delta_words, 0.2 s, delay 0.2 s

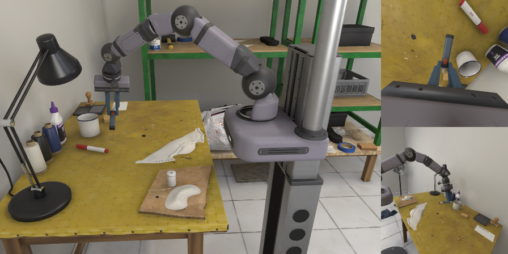R -325 457 1147, -16 94 30, -97 -10 -21, 21. Camera 563, 0 42 91, 100 0 0

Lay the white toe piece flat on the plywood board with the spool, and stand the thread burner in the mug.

R left 32 up 48 away 2 tipaway 19 ccw 6 tipleft 7 close 8
